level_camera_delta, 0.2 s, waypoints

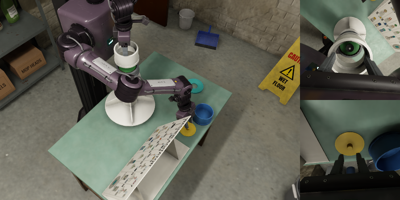R 233 1154 668, 27 94 -22, 62 0 78, 32. L -88 759 806, 0 100 0, 4 0 -100, 73. Base. Camera 1915, 2 82 58, 100 -2 0

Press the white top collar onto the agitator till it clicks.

R500500500500498500500 L501500500500500500503 B500500500
